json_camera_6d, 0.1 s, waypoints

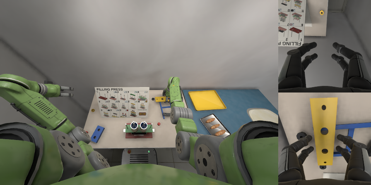R 271 58 933, 0 56 83, 5 83 -56, 66, tips 19 -41 146, 18 41 147, -18 41 147, -18 -41 147. L -461 -1 586, -1 7 100, -100 0 -1, 42, tips 19 29 147, 18 -29 147, -18 -28 146, -18 29 146. Base. Camera 1678, 0 -56 -83
{"right": {"position": [0.271, 0.058, 0.933], "rotation": [0.999, -0.042, 0.033, 0.053, 0.829, -0.557], "gripper": 0.066, "thumb": [0.019, -0.041, 0.146], "index": [0.018, 0.041, 0.147], "middle": [-0.018, 0.041, 0.147], "ring": [-0.018, -0.041, 0.147]}, "left": {"position": [-0.461, -0.001, 0.586], "rotation": [0.005, 0.997, -0.074, -1.000, 0.004, -0.009], "gripper": 0.042, "thumb": [0.019, 0.029, 0.147], "index": [0.018, -0.029, 0.147], "middle": [-0.018, -0.028, 0.146], "ring": [-0.018, 0.029, 0.146]}, "base": [0.000, 0.000, 0.000]}

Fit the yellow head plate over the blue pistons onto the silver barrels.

{"right": {"position": [0.270, 0.064, 0.941], "rotation": [0.999, -0.032, 0.028, 0.042, 0.827, -0.561], "gripper": 0.066, "thumb": [0.019, -0.041, 0.146], "index": [0.018, 0.041, 0.147], "middle": [-0.018, 0.041, 0.147], "ring": [-0.018, -0.041, 0.147]}, "left": {"position": [-0.461, -0.001, 0.586], "rotation": [0.009, 0.997, -0.076, -1.000, 0.008, -0.006], "gripper": 0.042, "thumb": [0.019, 0.029, 0.147], "index": [0.018, -0.029, 0.147], "middle": [-0.018, -0.029, 0.146], "ring": [-0.018, 0.029, 0.147]}, "base": [0.000, 0.000, 0.000]}
